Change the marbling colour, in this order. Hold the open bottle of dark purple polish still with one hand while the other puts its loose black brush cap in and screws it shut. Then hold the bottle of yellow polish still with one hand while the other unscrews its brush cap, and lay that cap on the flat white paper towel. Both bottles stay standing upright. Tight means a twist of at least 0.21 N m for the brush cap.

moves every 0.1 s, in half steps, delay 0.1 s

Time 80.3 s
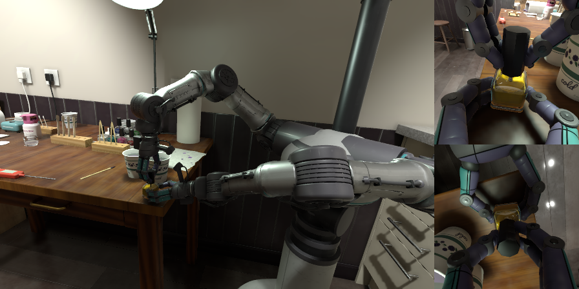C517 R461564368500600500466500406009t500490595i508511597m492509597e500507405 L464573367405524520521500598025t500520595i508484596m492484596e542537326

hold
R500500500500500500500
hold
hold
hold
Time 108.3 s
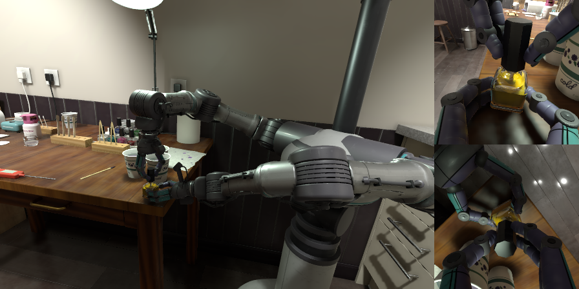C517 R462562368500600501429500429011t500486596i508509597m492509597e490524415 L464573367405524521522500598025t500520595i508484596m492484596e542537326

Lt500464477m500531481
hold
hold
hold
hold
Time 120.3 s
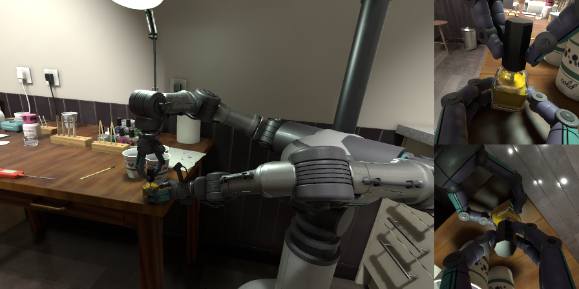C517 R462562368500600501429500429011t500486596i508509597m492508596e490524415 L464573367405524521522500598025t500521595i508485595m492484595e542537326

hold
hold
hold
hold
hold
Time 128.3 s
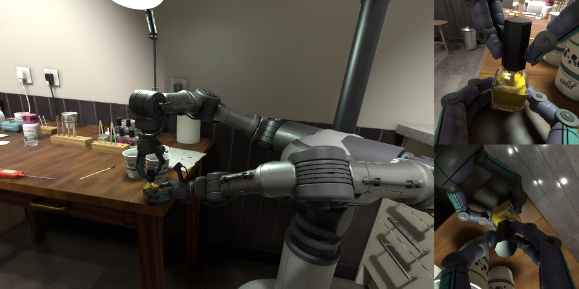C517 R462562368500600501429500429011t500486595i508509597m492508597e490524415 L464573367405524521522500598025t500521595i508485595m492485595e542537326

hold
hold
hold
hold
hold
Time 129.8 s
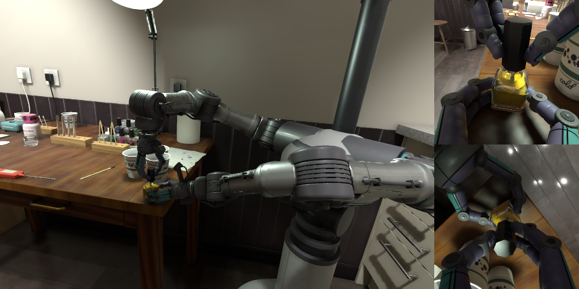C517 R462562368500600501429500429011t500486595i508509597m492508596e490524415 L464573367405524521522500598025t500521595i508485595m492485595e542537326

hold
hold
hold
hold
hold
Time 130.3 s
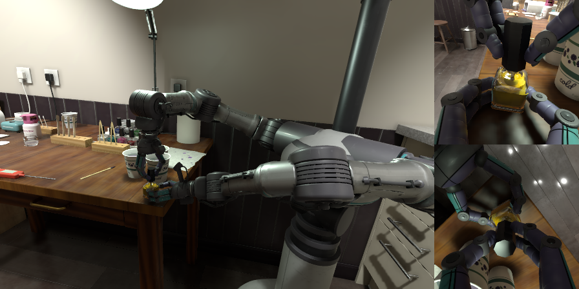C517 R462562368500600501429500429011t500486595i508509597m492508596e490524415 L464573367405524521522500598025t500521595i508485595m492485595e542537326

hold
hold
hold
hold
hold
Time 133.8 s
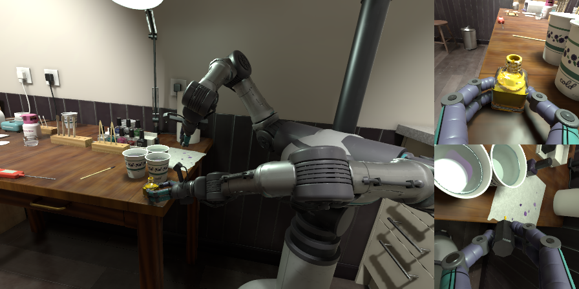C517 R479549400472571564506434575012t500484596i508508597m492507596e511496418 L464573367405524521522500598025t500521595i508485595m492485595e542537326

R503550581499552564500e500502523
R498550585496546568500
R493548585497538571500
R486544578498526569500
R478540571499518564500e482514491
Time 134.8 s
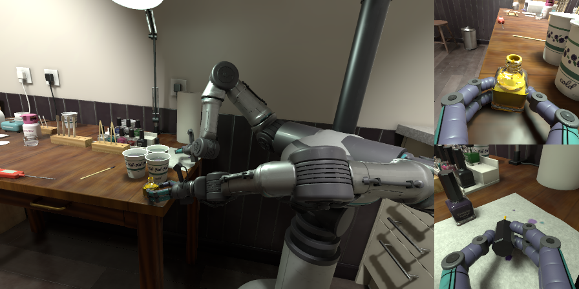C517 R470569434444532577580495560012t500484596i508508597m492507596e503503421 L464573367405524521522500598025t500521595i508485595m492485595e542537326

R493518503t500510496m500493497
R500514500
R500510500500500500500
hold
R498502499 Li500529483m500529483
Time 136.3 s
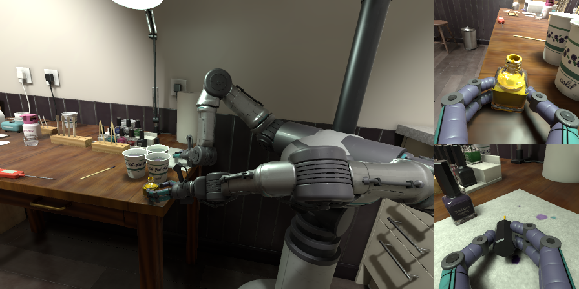C517 R468573435442529576580500561012t500485596i508509597m492508596e499508420 L464573367405524521522500598025t500521595i508485595m492485595e542537326

hold
hold
hold
hold
hold
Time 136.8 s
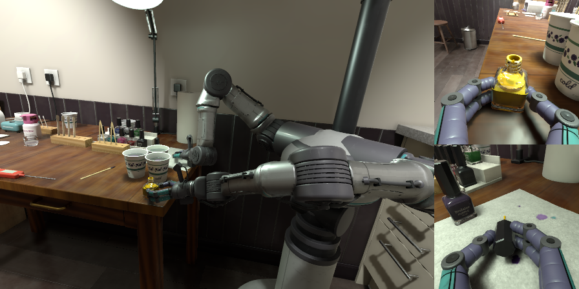C517 R468573435442529576580500561012t500485596i508509597m492508596e499508420 L464573367405524521522500598025t500521595i508485595m492485595e542537326

hold
hold
hold
hold
hold
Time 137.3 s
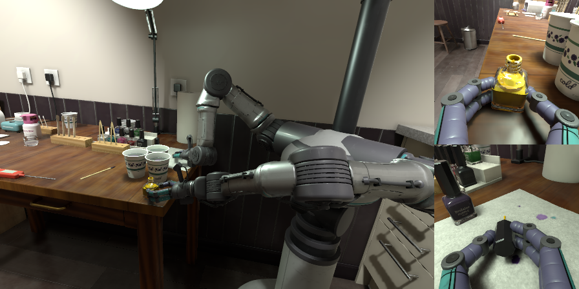C517 R468573435442529576580500561012t500485596i508509597m492508596e499508420 L464573367405524521522500598025t500521595i508485595m492485595e542537326

hold
hold
hold
hold
hold
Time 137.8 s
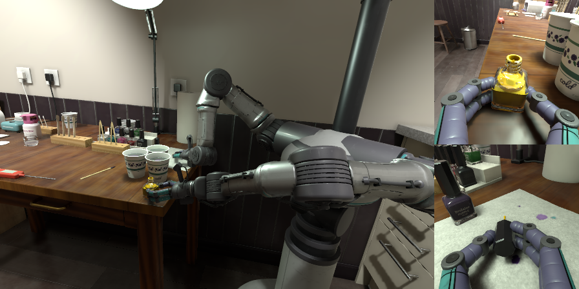C517 R468573435442529576580500561012t500485596i508509597m492508596e499508420 L464573367405524521522500598025t500521595i508485595m492485595e542537326

hold
hold
hold
hold
hold
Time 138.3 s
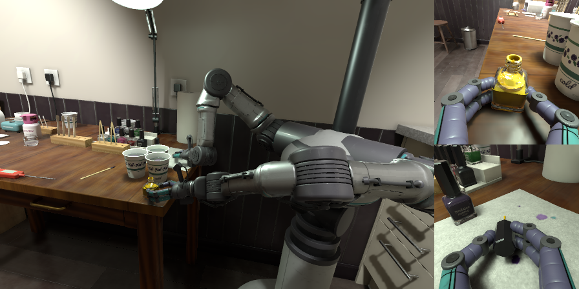C517 R468573435442529576580500561012t500485596i508509597m492508596e499508420 L464573367405524521522500598025t500521595i508485595m492485595e542537326

Ri500493497m500494498
hold
hold
hold
hold
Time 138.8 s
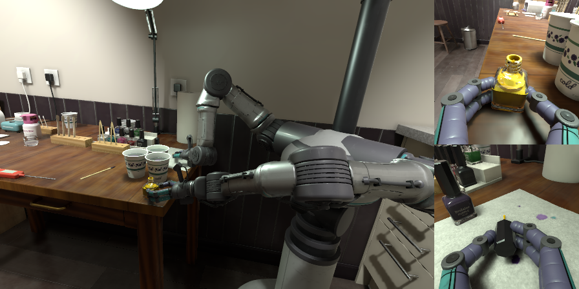C517 R468573435442529576580500561012t500485595i508509597m492508597e499508420 L464573367405524521522500598025t500521595i508485595m492485595e542537326

hold
hold
hold
hold
hold
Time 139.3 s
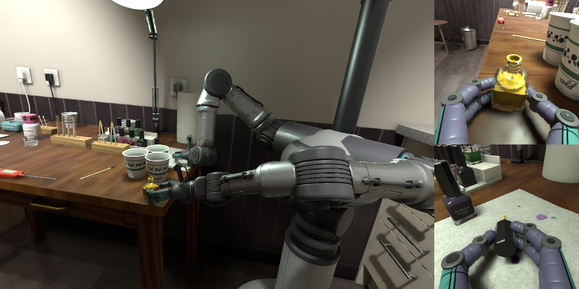C517 R468573435442529576580500561012t500485595i508509597m492508597e499508420 L464573367405524521522500598025t500521595i508485595m492485595e542537326

hold
hold
hold
hold
hold
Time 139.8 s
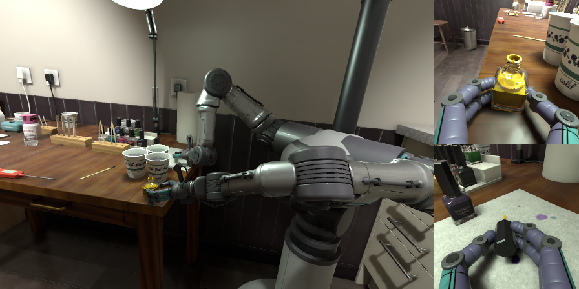C517 R468573435442529576580500561012t500485595i508509597m492508597e499508420 L464573367405524521522500598025t500521595i508485595m492485595e542537326

hold
hold
hold
hold
hold
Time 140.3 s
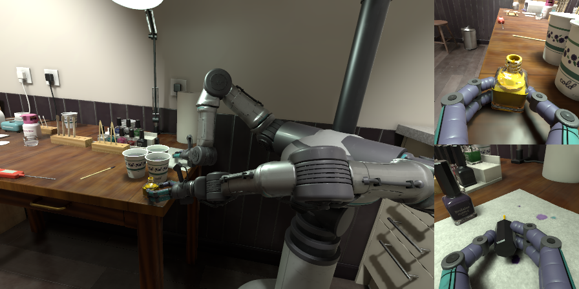C517 R468573435442529576580500561012t500485595i508509597m492508597e499508420 L464573367405524521522500598025t500521595i508485595m492485595e542537326

hold
hold
hold
hold
hold
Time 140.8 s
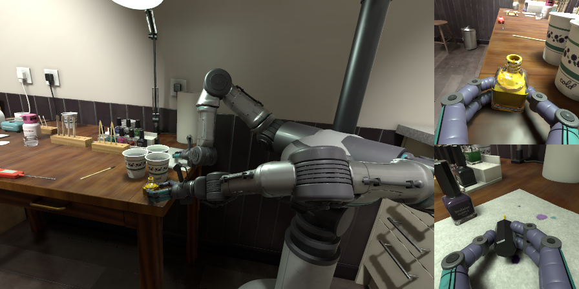C517 R468573435442529576580500561012t500485595i508509597m492508597e499508420 L464573367405524521522500598025t500521595i508485595m492485595e542537326

Rm500492497
hold
hold
hold
hold
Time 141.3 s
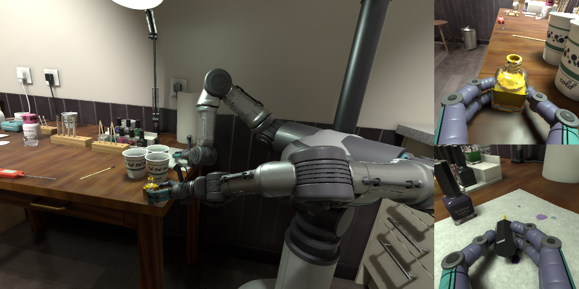C517 R468573435442529576580500561012t500485595i508509597m492508597e499508420 L464573367405524521522500598025t500521595i508485595m492485595e542537326

hold
hold
hold
R500498500t500507497i500494498m500494498 L498502499t500468482i500525487m500524488
Rt500503499i500498499m500498499 L498500499t500486496i500510497m500510497
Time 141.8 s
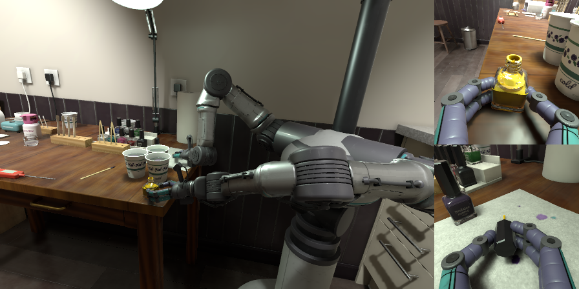C517 R468573435442529576580500561012t500485595i508509597m492508597e499508420 L464573367405524521522500598025t500521595i508485595m492485595e542537326

R500498500t500499500i500501500m500501500 L500498500t500501500i500500501m500500501
R500496500 Li500499500m500499500
R500492500t500499500i500501500m500501500
R500488500i500501500m500501500 Lt500500499i500500499
R500478500t500497500i500503500m500503500 Lt500502500i500498500m500498500
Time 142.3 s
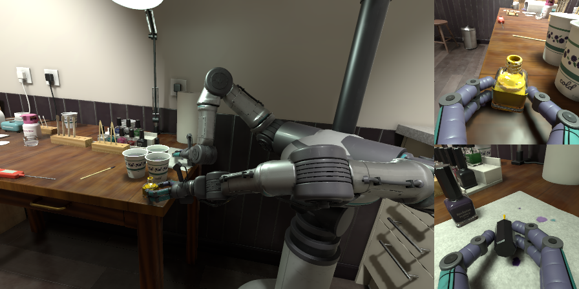C517 R468572435442529576579500561015t500483596i508511597m492510597e500507420 L464573367405524521522500598030t500524595i508483596m492482596e542537326

R503466499t500494500i500507500m500508500 Lt500506500i500492500m500492500
R511450490500504504500t500490500i500512499m500512499 L508494498t500510501i500487501m500487501
R516434477499508509500t500488500i500514499m500514499 L519490495t500511501i500485501m500485501
R520428451498512508500t500488500i500514499m500514500 L530484493t500510500i500487500m500487500
R520430428494514506500t500488500i500513500m500514500 L540480487501498498500t500506500m500492500
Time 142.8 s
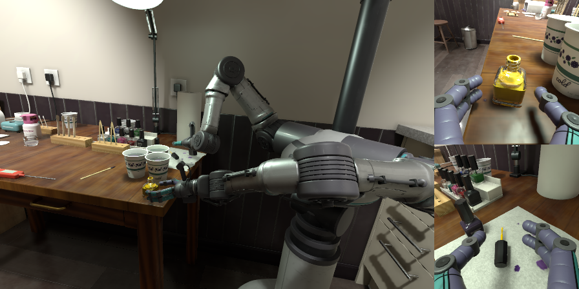C517 R470559431444528578582503557038t500473596i508522597m492522596e507499421 L467571366405524521522500598053t500534596i508470597m492470597e543535324

R517446405487512499500t500489500i500512500m500513500 L547482468501492494500t500502500
R512464391480506490500 L551484447500486488500i500498500
R506482385477496484500t500497500m500505500 L550482429494490480500
R505494384475488480500t500501500 L547476418490496473500
R502506384474480477500 L539472420490498470500
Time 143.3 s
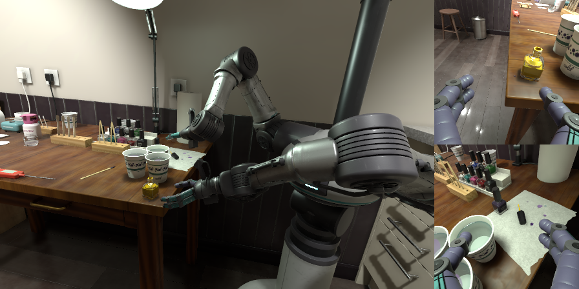C517 R474549403450544575584506553063t500461596i508536597m492536597e514494410 L479566353408536514515500599062t500537596i508464597m492464597e549523314

R495518387473470475500 L532472428491500472500
R492526397476462474500 L524472437498498476500
R490532408479454476500 L518476448504494481500
R486536422485450479500 L509486470503494490500
R483538439490450482500
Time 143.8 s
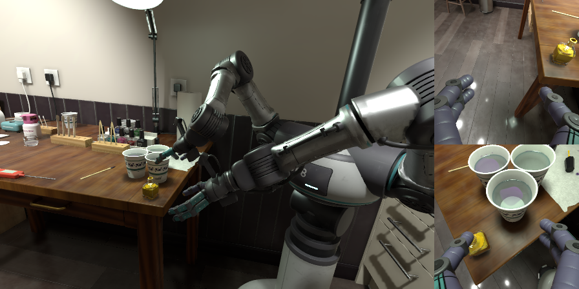C517 R472555375443569544563502578062t500463596i508536597m492536597e510498402 L487560336417555510512500599062t500537596i508464597m492464597e563506310

R484538457495454485500 L500500500
R486536473497462489500 L500500500
R491522488499478495500
hold
hold
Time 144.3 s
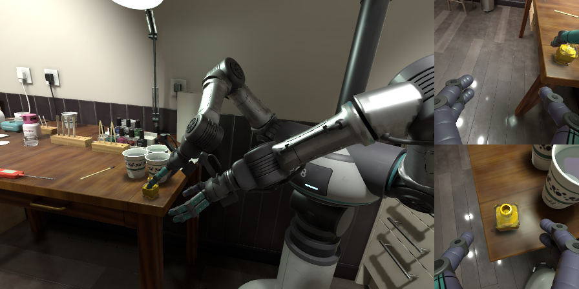C517 R468564365440577523535500594062t500463596i508536597m492536597e505503402 L487560335417555510512500599062t500537596i508464597m492464597e564505311

hold
hold
hold
hold
R500500500
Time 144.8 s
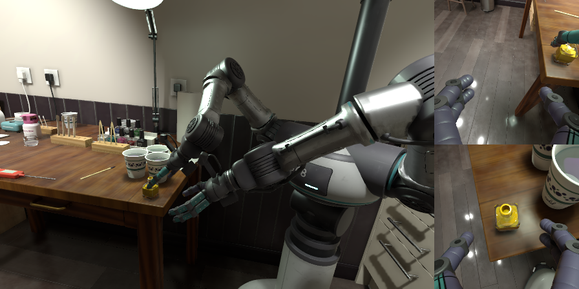C517 R468564366440577523535500594062t500463596i508536597m492536597e505502403 L487560335417555510512500599062t500537596i508464597m492464597e564505311

R500502500t500503500i500498500m500498500
R493510503500498500500t500506500i500495500m500495500
R487516506
R486518508i500495500m500495500
R487518506i500495500m500495500
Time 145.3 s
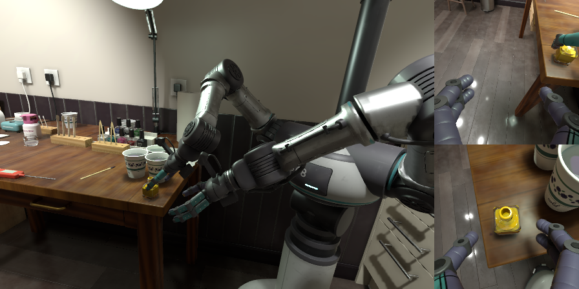C517 R466566366440577522534500594053t500468596i508532597m492533597e504504403 L487560335417555510512500599062t500537596i508464597m492464597e564505311

R488516504i500495500m500495500
R488514504t500502500i500495500m500495500
R491512504t500503500i500495500m500495500
R492512502t500503500i500495500m500495500
R493508503t500504500i500495500m500495500
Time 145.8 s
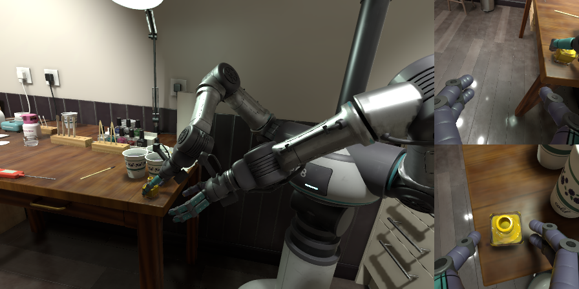C517 R463570368440577522534500594044t500470596i508526597m492526597e502506402 L487560335417555510512500599062t500537596i508464597m492464597e564505311

R496506502t500504500i500495500m500495500
Rt500505500i500495500m500495500
Rt500505500i500495500m500495500
Rt500505500i500495500m500495500
Rt500505500i500495500m500495500
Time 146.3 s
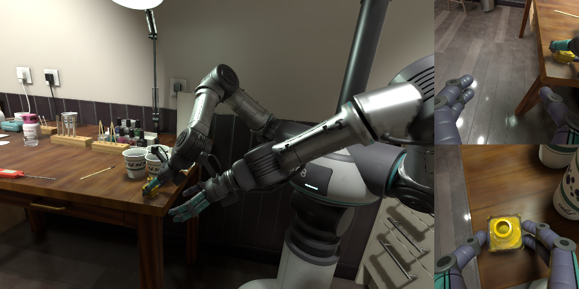C517 R463572368440577522534500594031t500476596i508519597m492519597e501507402 L487560335417555510512500599062t500537596i508464597m492464597e564505311

Rt500505500i500495500m500495500
Rt500504499i500497499m500497499
Rt500513496i500490497m500490497
Rt500521492i500484494m500484494
R500498500t500523491i500483493m500483493
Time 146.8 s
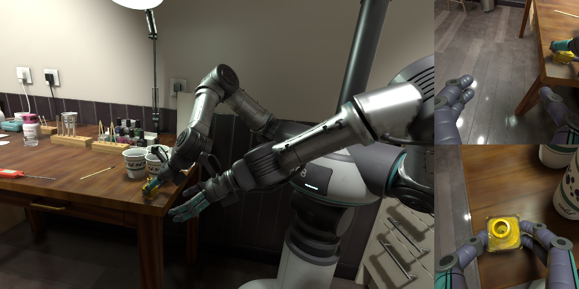C517 R463572368440577522534500594027t500479596i508517597m492517597e501507402 L487560335417555510512500599062t500537596i508464597m492464597e564505311

R500494500i500482493m500482493
R500490500
R500486500
R500484500
R500484500
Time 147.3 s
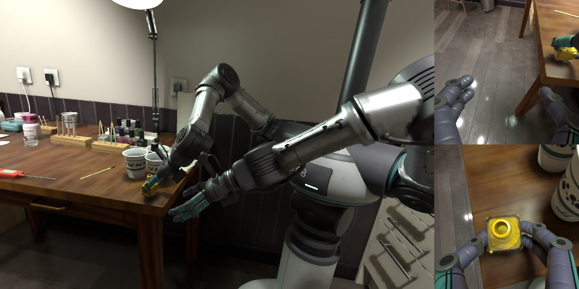C517 R463569368440577522534500594026t500479596i508516596m492516596e501506403 L487560335417555510512500599062t500537596i508464597m492464597e564505311

R500490500
hold
hold
hold
hold
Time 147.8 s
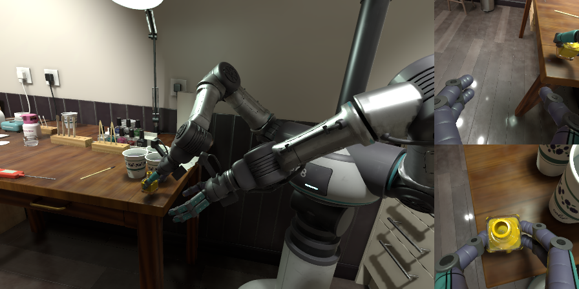C517 R462568368440577522534500594026t500479596i508516596m492516596e502505403 L487560335417555510512500599062t500537596i508464597m492464597e564505311

hold
hold
hold
hold
hold
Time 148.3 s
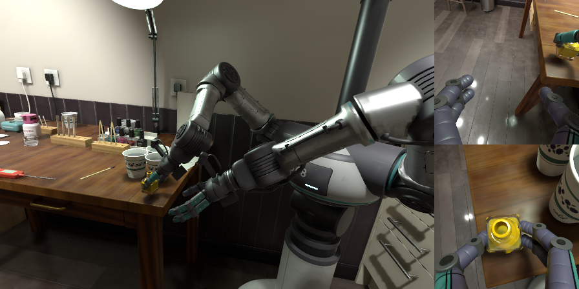C517 R462568368440577522534500594026t500479596i508516596m492516596e502505403 L487560335417555510512500599062t500537596i508464597m492464597e564505311

hold
hold
hold
hold
hold
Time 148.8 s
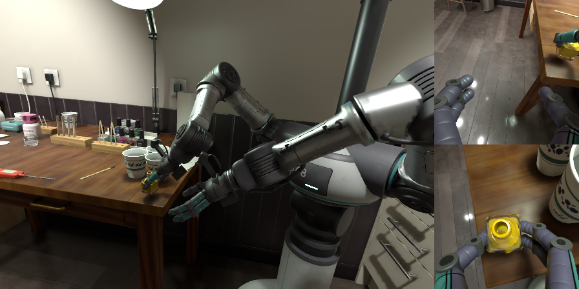C517 R462568368440577522534500594026t500479596i508516596m492516596e502505403 L487560335417555510512500599062t500537596i508464597m492464597e564505311

hold
hold
hold
hold
hold
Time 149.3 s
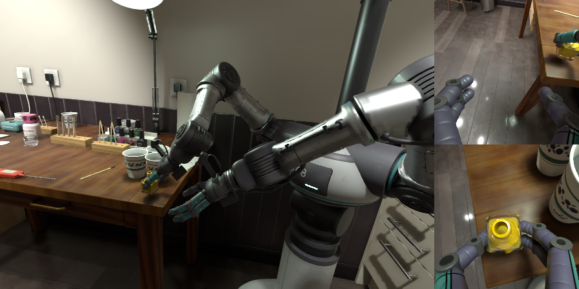C517 R462568368440577522534500594026t500479596i508516596m492516596e502505403 L487560335417555510512500599062t500537596i508464597m492464597e564505311

hold
hold
hold
hold
hold
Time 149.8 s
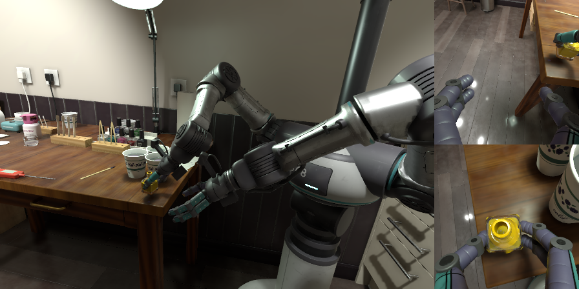C517 R462568368440577522534500594026t500479596i508516596m492516596e502505403 L487560335417555510512500599062t500537596i508464597m492464597e564505311

hold
hold
hold
hold
hold
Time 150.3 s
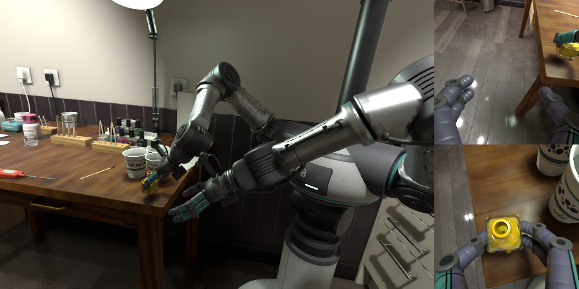C517 R462568368440577522534500594026t500479596i508516596m492516596e502505403 L487560335417555510512500599062t500537596i508464597m492464597e564505311

hold
hold
hold
hold
hold
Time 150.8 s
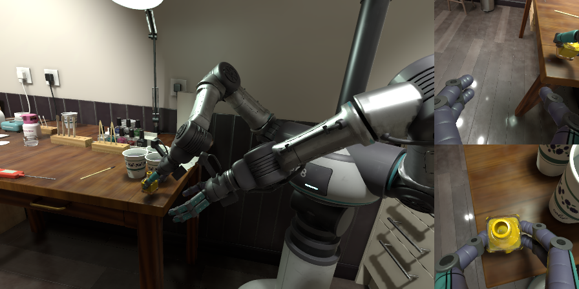C517 R462568368440577522534500594026t500479596i508516596m492516596e502505403 L487560335417555510512500599062t500537596i508464597m492464597e564505311

hold
hold
hold
hold
hold
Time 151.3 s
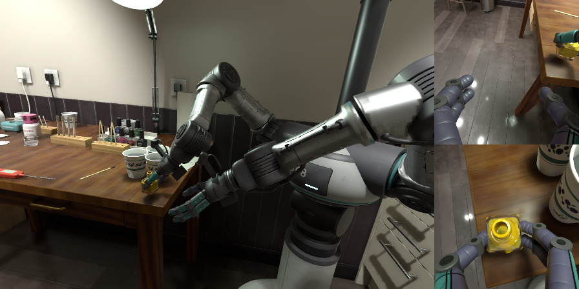C517 R462568368440577522534500594026t500479596i508516596m492516596e502505403 L487560335417555510512500599062t500537596i508464597m492464597e564505311

hold
hold
hold
hold
hold
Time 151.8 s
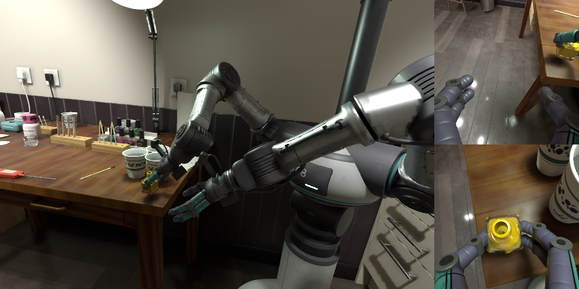C517 R462568368440577522534500594026t500479596i508516596m492516596e502505403 L487560335417555510512500599062t500537596i508464597m492464597e564505311

hold
hold
hold
hold
hold
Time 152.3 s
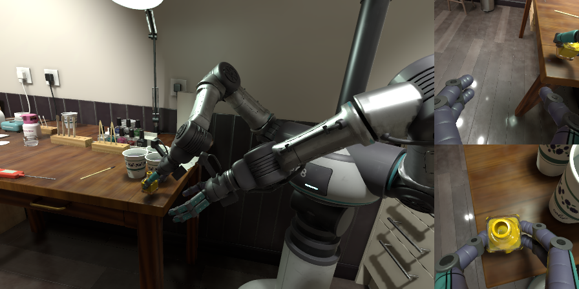C517 R462568368440577522534500594026t500479596i508516596m492516596e502505403 L487560335417555510512500599062t500537596i508464597m492464597e564505311

hold
hold
hold
hold
hold
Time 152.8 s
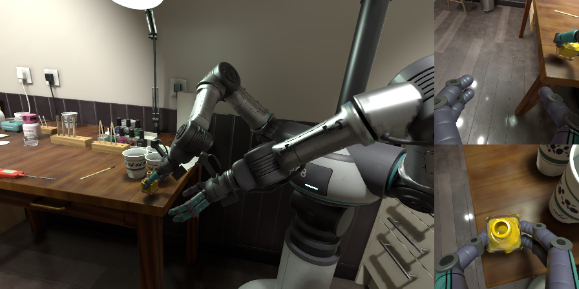C517 R462568368440577522534500594026t500479596i508516596m492516596e502505403 L487560335417555510512500599062t500537596i508464597m492464597e564505311

hold
hold
hold
hold
hold
